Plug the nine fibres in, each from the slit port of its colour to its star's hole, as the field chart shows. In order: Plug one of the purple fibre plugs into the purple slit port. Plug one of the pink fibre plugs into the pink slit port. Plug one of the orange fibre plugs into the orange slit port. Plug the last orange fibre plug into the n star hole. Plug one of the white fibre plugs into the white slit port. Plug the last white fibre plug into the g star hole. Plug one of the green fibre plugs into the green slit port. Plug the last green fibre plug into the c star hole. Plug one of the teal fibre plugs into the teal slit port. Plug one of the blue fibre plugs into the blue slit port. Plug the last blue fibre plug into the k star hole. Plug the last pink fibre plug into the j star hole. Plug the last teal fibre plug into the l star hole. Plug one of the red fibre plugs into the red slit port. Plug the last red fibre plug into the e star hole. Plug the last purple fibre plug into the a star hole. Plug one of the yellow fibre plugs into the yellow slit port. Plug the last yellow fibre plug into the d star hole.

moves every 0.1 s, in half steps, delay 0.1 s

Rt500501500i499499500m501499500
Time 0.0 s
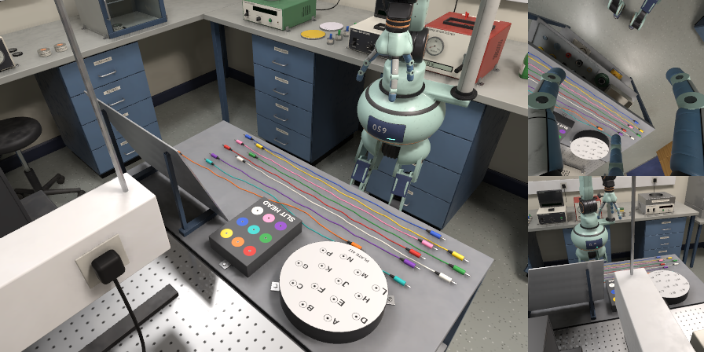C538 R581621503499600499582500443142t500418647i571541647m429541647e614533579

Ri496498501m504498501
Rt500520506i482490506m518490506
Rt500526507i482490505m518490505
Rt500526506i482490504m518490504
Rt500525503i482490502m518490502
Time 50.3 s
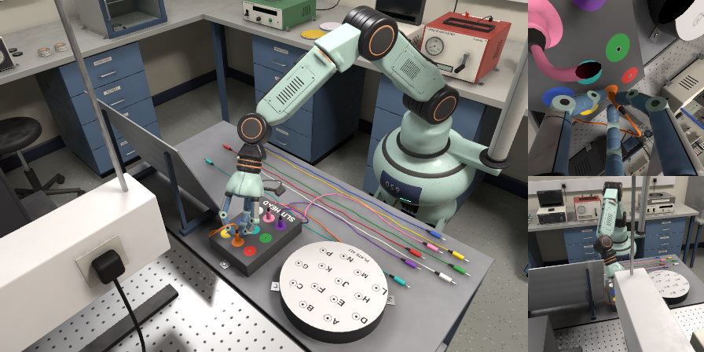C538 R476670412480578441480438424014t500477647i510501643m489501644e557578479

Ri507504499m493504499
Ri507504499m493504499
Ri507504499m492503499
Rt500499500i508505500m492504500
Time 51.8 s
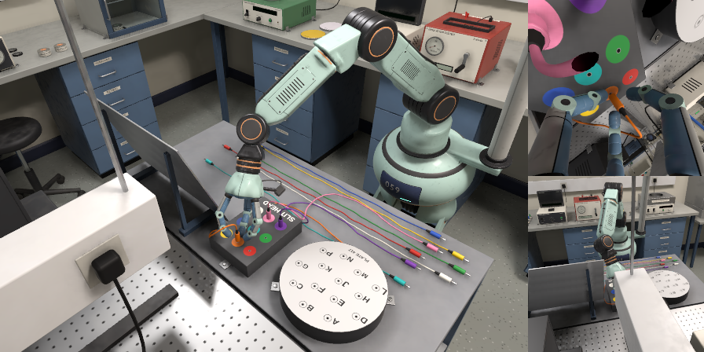C538 R477671411484585449478447418033t500477646i523513646m478512646e556581476

R493494490550502484500i497498500m502499500
R495496496533502491500i499499500
Rt500504499i497498499m506497498
R500500500502500499500t500501500i498499500m501500499
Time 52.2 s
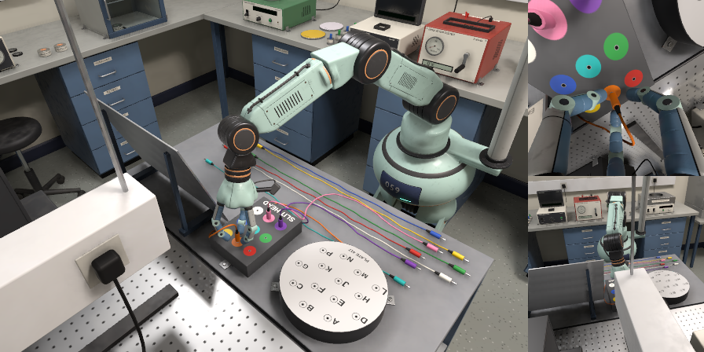C538 R476670410492597475473474407031t500477646i521512646m480511647e553589470

R500500500t500502499i497498499m504498498
Rt500498501i499500501m498501501
Rt500503501i497498501m502499501
Rm502499501
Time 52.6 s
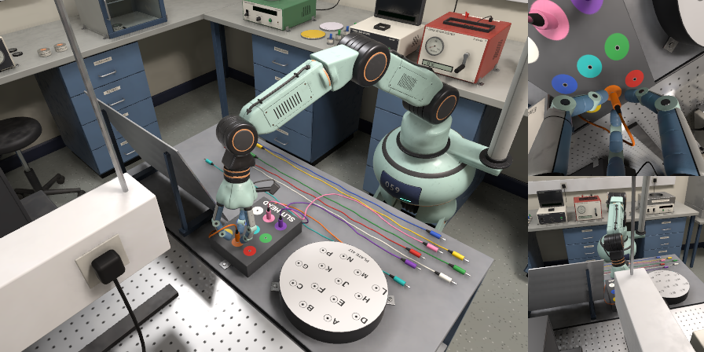C538 R476670410493597475473474407027t500478646i519511646m483510646e553590469

Rt500505500i496498500m504498500
Rt500506500i495497500m504497500
Rt500505500i495497500m504497500
Rt500505500i495497500m504497500
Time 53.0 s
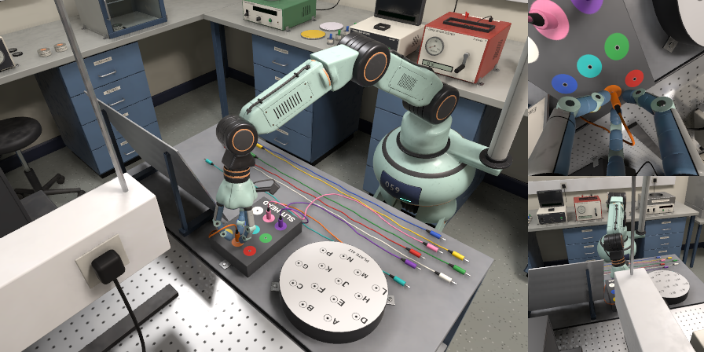C538 R476670410493597475473474407016t500485647i515508647m486508647e553590470

Rt500506500i495497500m504498500
Rt500503500i495497500m505498500
Rt500505498i494496497m506497497
Rt500515491i481489487m519489487
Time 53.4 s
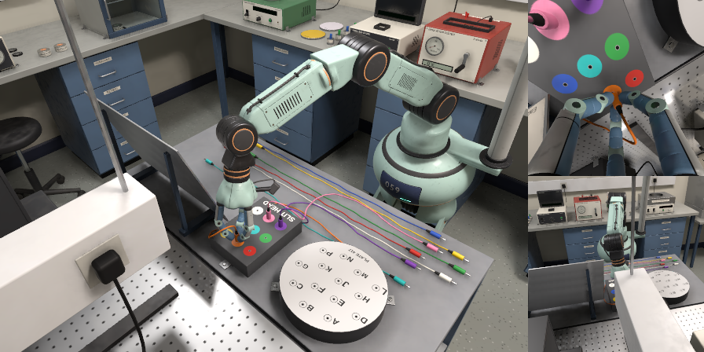C538 R476670410493597475473474407009t500488648i511507648m489506648e553590470

Rt500524484i471483475m529483476
Rt500526481i468482471m531482472
Rt500525483i469482473m531483473
Ri469483473
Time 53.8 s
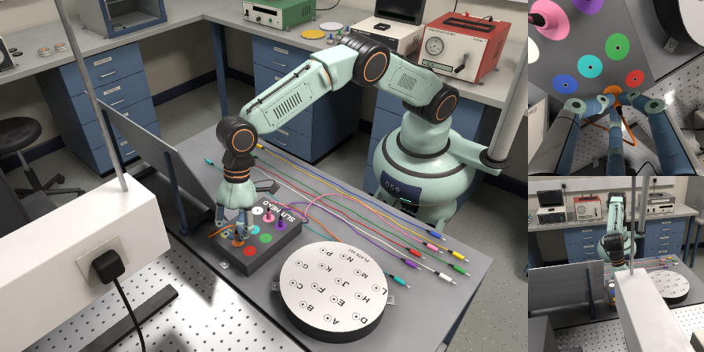C538 R476670411493597475473474407005t500490646i510505646m490505646e552590469

hold
hold
hold
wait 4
R499504498
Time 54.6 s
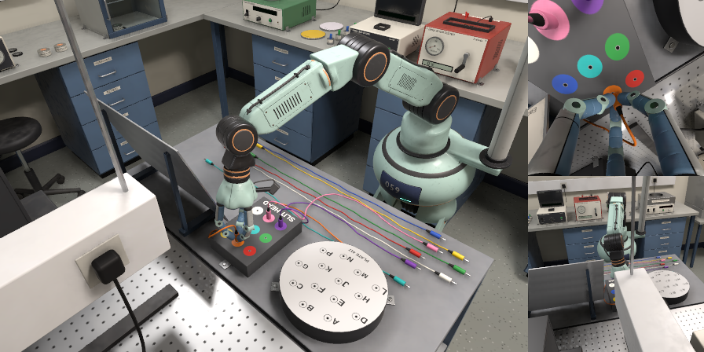C538 R476670410493597475473474407005t500490646i510505646m490505646e552590469

R499512498
R500516500
R500522500
R499524498
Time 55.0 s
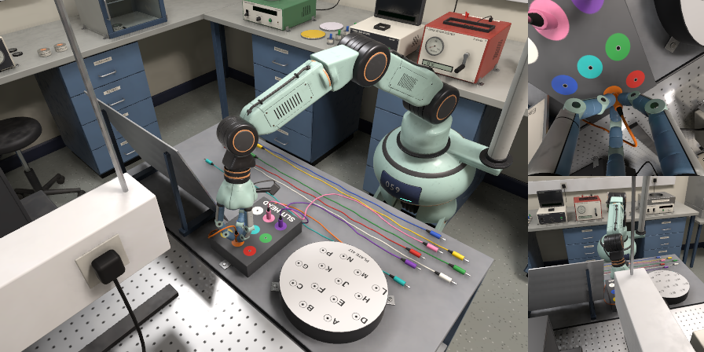C538 R476671411492596475473474407005t500491645i510506646m490506646e552590469

R499524498t500523485
R499524498
hold
R500512497
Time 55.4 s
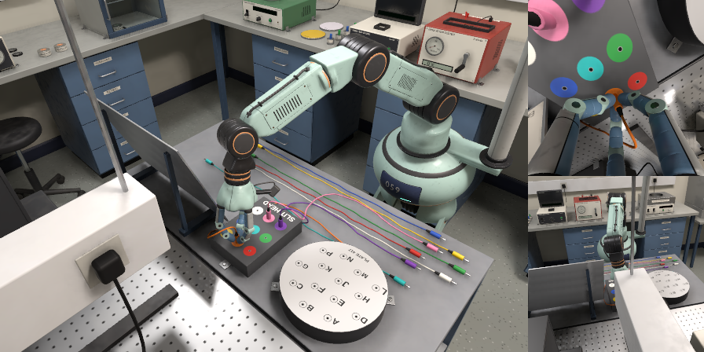C538 R476672411492596475473473407005t500491645i510506646m491506646e552590469

R500508497
R499506498
hold
hold
Rt500492498i502501498m498501497
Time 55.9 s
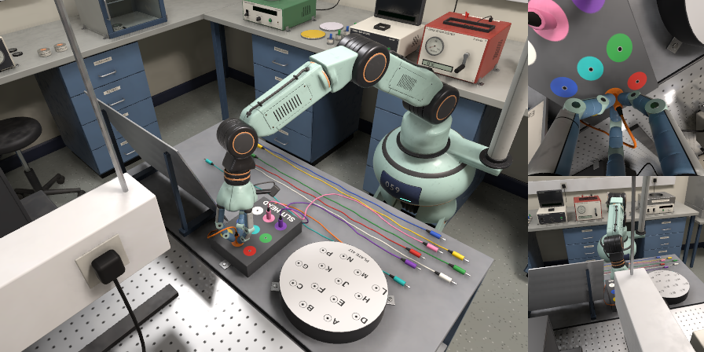C538 R476672411493597475473474407005t500490645i510506646m491505646e552590469

Rt500491497i507504499m493504499
Rt500491497
R500504500t500488499i508506500m492506500
Rt500494503i503502502m496503502
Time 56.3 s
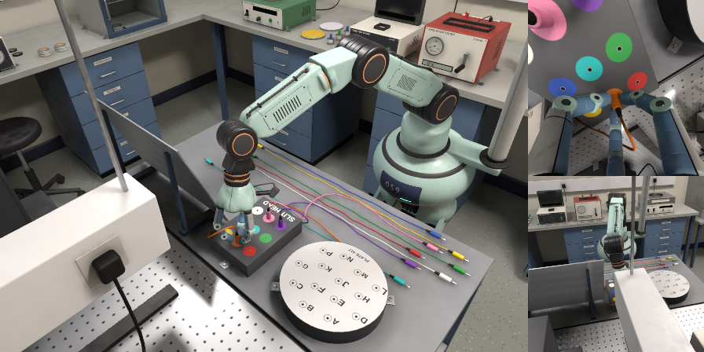C538 R476673410493597475473474407020t500481642i515509645m485508644e552591469

Rt500497504i500500502m500500502
Rt500501505i497498501
Rt500503504i497498500
Rt500503504m502499500
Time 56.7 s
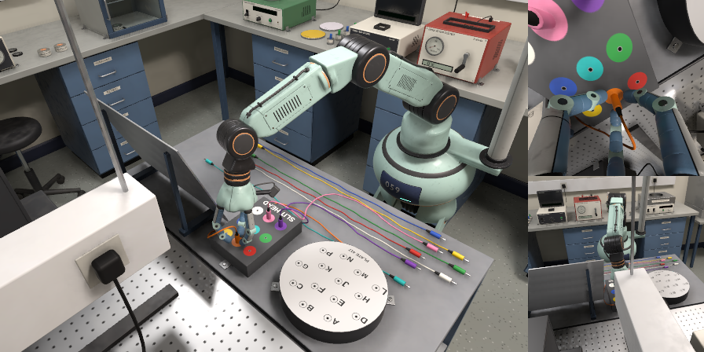C538 R476672411493597475473474407023t500479646i516510646m483510646e552590469

Rt500501503
Rt500496502
Rt500491500
R500504497t500490497
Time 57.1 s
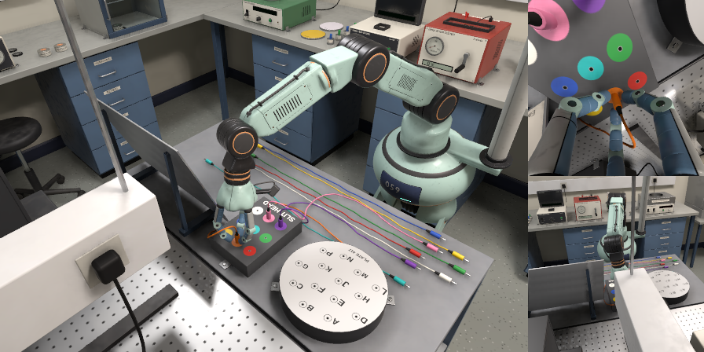C538 R476672411493597475473474407019t500482648i515509646m485509646e552590469

R500486500t500491497
R502460503t500491496
R509434509499506496500t500499499
R515422514502514489500t500503502
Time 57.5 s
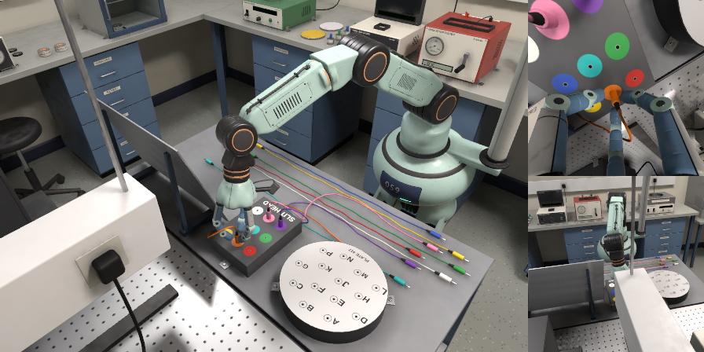C538 R476667411493597475472474407026t500472643i515509646m485509646e554587470

R526436518504526478500t500505503
R538454522502536469500
R546474526503542466500t500502501
R549484526504542465500
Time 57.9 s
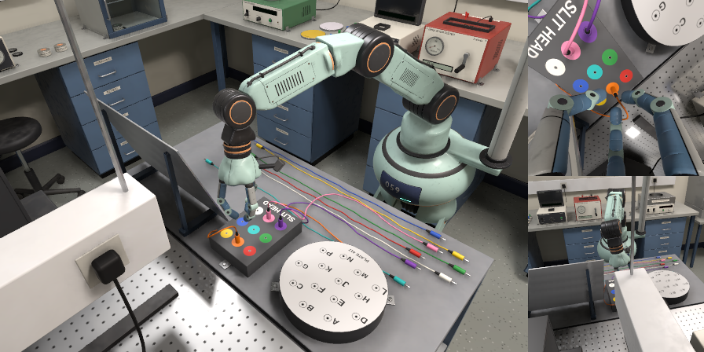C538 R483654415504597476449482416023t500477646i515509646m485509646e555584473

R549494526505542462500
R546500526503542463500
R546504526503542463500
R546504526504542465500
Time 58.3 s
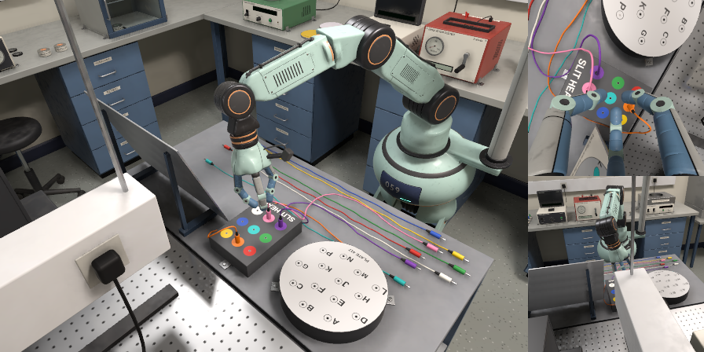C538 R494653421522594474423501436023t500477647i515509646m485509646e556580477

R545506524503542463500
R544508523503542463500
R544510523504542465500
R545510522504540465500
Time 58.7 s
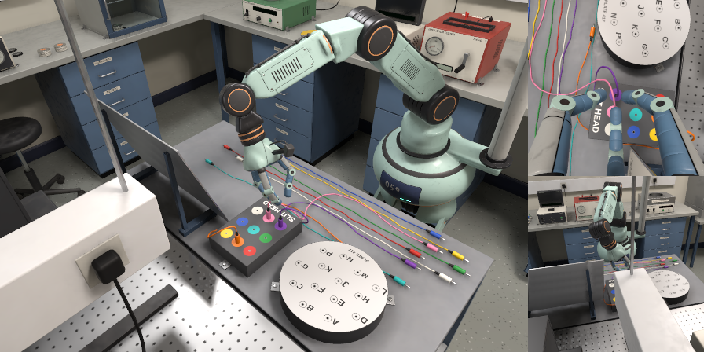C538 R504654426537587467410524464023t500477647i515509646m485509646e558577481

R546510519503540463500
R545512517504540465500
R546514516504542465500
R548516515504542465500
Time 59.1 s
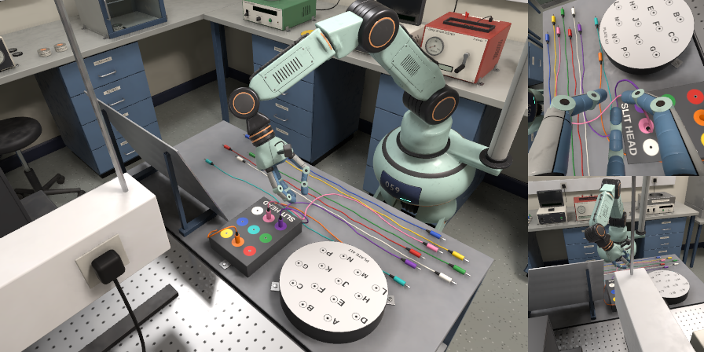C538 R514657429547577456413549493023t500477647i515509646m485509646e560573485

R548518512503542466500
R549520509503542466500
R551524505504540465500
R548528502504540465500
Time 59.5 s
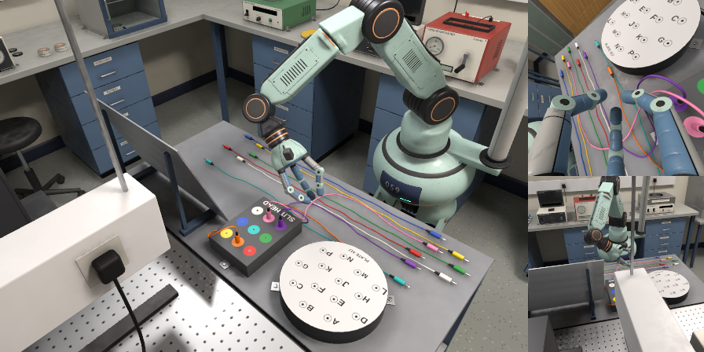C538 R525660431549565442430569519023t500477647i515509646m485509646e563570487

R548532498504542465500
R549536492503542466500
R544540486504540468500
R538544480503536470500
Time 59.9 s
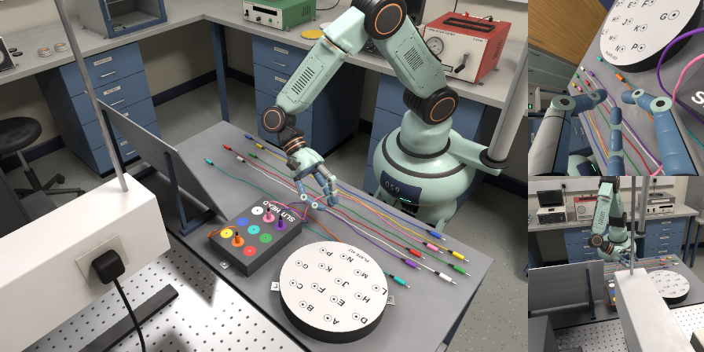C538 R535668430544554429460583538022t500477647i515509646m485509646e563569488

R528540477502524479500
R518532480501510492500
R508518487500504497500
R504506495
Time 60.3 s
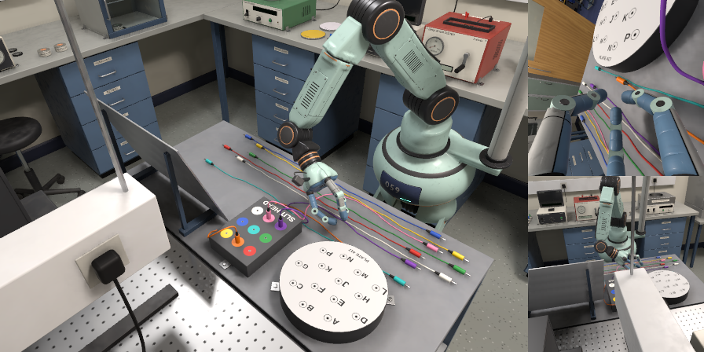C538 R540675425540550423477587544022t500477647i515509646m485509646e561572485

hold
hold
R506506481
R511512460
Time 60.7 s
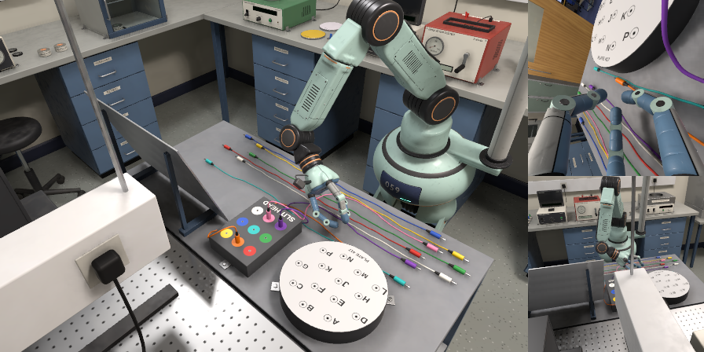C538 R541676424540550423477587544022t500477647i515509646m485509646e561572484

R516518447501498502500
R517522445
R514526458
R510528476
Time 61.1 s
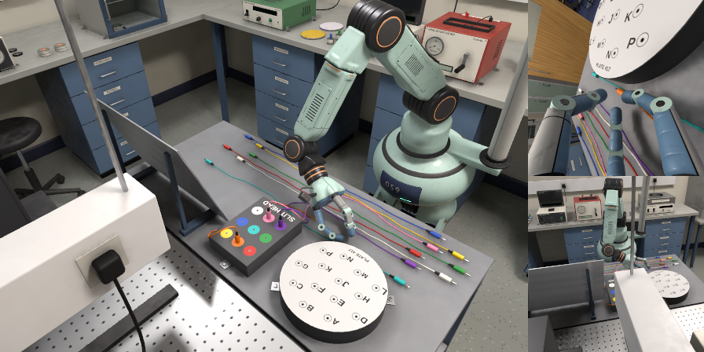C538 R544680413540550424476586544022t500477647i515509646m485509646e561575478

R503526488
R504522495
R502512499
Ri500502501m500502501
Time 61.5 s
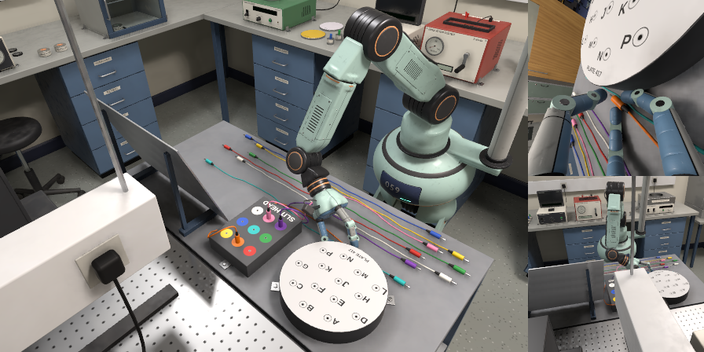C538 R545685411540550423476586544021t500477647i515506646m485507646e559578476

Ri500506502m500505502
Ri500509503m500508503
Ri489501499m510500500
Ri483495491m517495491
hold
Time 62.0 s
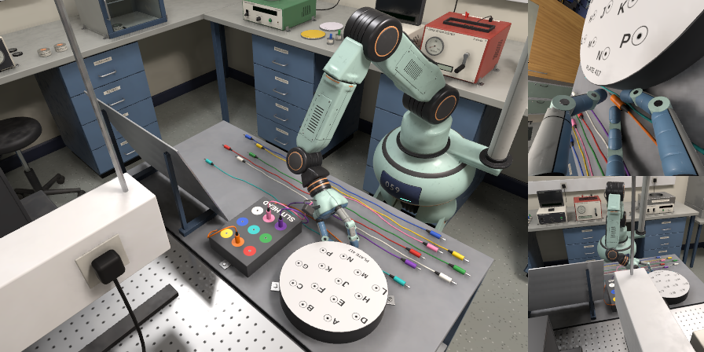C538 R545685411540550423476586544017t500477647i512506647m488506647e559578476

Ri488498493m513498492
Ri489501495m512501494
Ri490502496m511501495
hold
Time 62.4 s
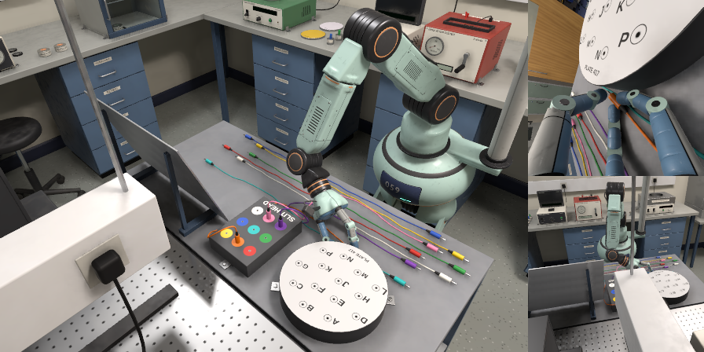C538 R545685411540550423476586544015t500477647i511503644m489503645e559578476

hold
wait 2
Ri484494490m516494490
hold
hold
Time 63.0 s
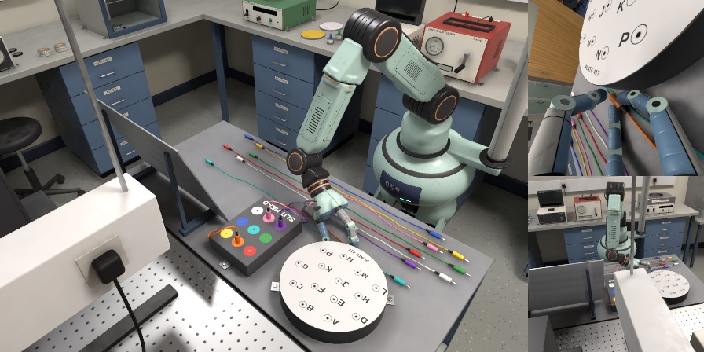C538 R545685411540550423476586544014t500477647i510502644m488502644e559578476

Ri486497492m516498492
Ri486499493
hold
hold
hold
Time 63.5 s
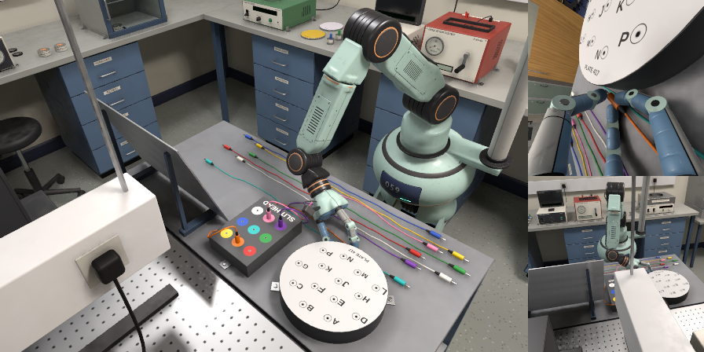C538 R545685411540550423476586544014t500477647i510501643m488501644e559578476

hold
R498484504
R494468509501498502500
R494456512507492513500
R493448510513486525500
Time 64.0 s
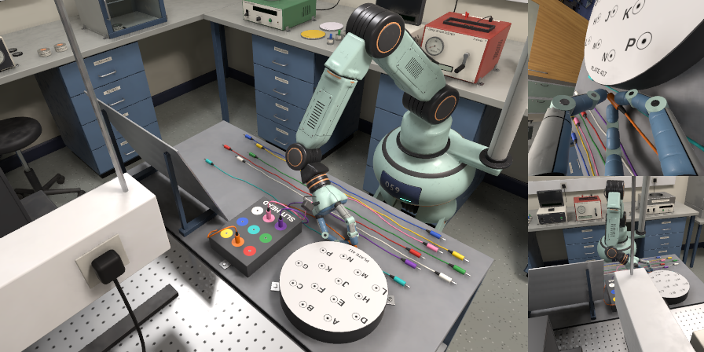C538 R544680412540553425472585545014t500477647i510501643m488501644e562574478

R496446505520480538500
R497450500523476542500
R498452494526474546500
R503458490527474544500
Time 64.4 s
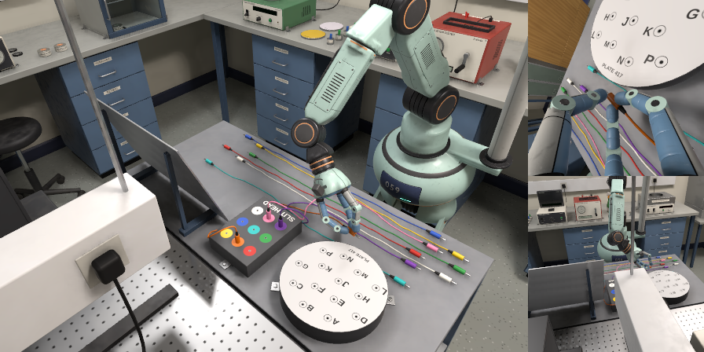C538 R543669413532575442442564550014t500477647i510501643m488501644e577562482

R505458486526474546500
R505460484526476546500
R506462481526476546500
R508466477526476546500
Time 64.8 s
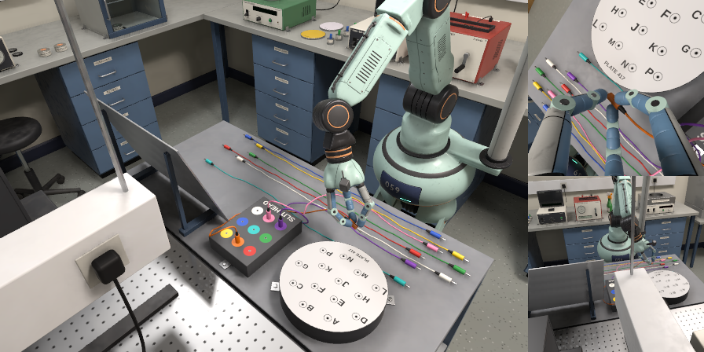C538 R544661410511592462416529546014t500477647i510501643m488501644e589556484

R508468477524476544500
R510468476526474546500
R510470476526474546500
R510472473526474546500
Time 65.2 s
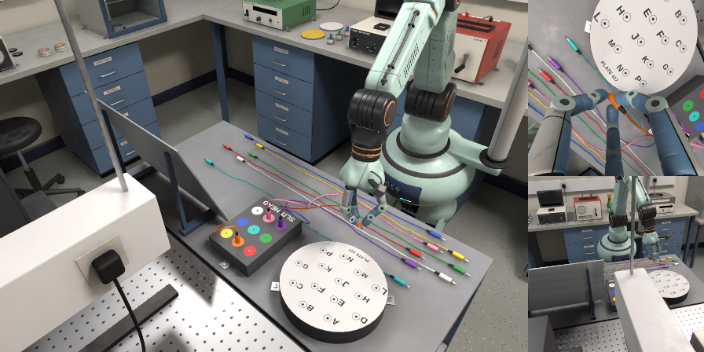C538 R545654406485597480405492531014t500477647i510501643m488501644e596554484

R508476470526476546500
R503482466526476546500
R495502469526474546500
R488524474524476544500
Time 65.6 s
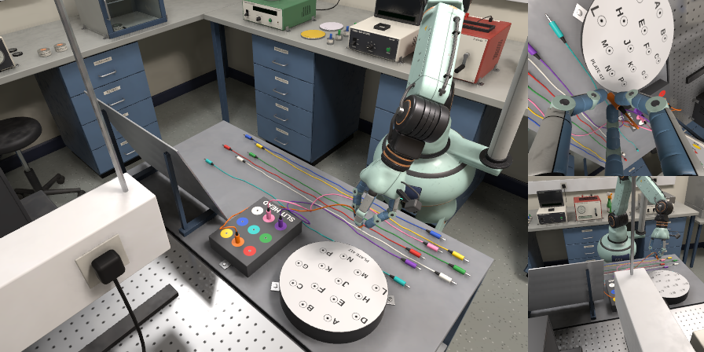C538 R545651399456589492410457510014t500477647i510501643m488501644e598556477

R484540482519480536500
R483548493512486526500
R483546500
R486536501502498503500
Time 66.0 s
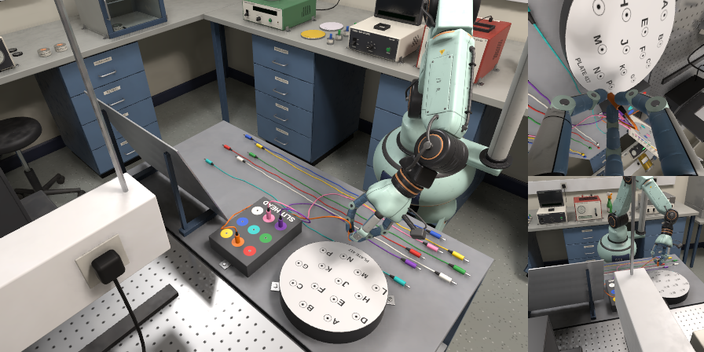C538 R541660397440580495420440496014t500477647i510501643m488501644e597561469

R491520501
hold
hold
hold
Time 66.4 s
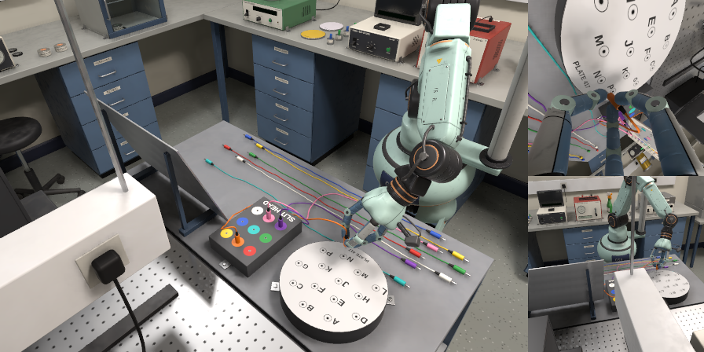C538 R540662397440580495420440495014t500477647i510501643m488501644e597561467

R500512497495500504500
R502524496492500503500
R504524495494500502500
R502516499
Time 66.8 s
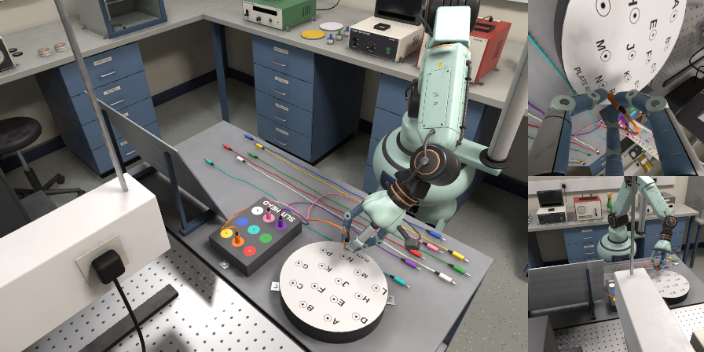C538 R540666396439579492421438498014t500477647i510501643m488501644e596562466

R500512500
R498510501
R497506502
R495506504
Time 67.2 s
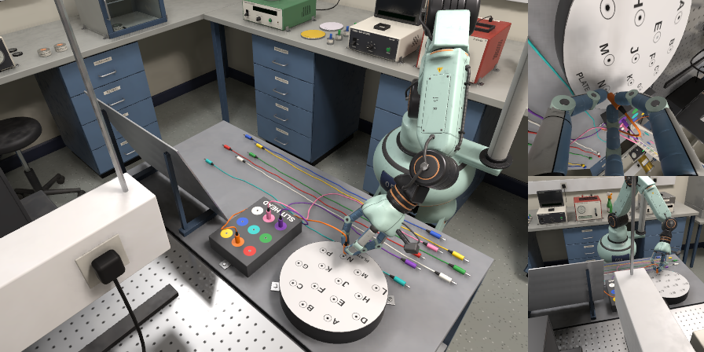C538 R540668396439578492421438498014t500477647i510501643m488501644e596563465

R494504502
R497504502
R500506500
R502510499
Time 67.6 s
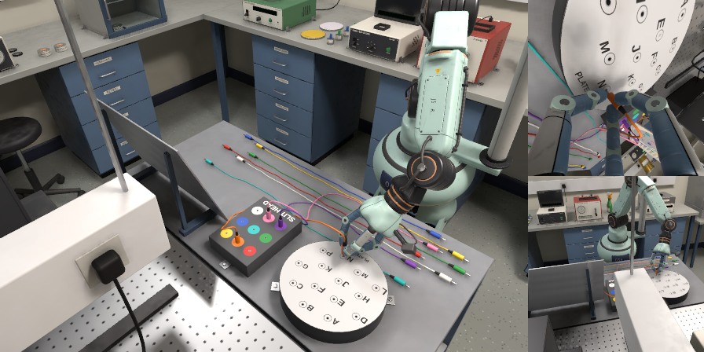C538 R539669397439578492421438498014t500477647i510501643m488501644e596563465

R503512498
R502512499
hold
R500504500
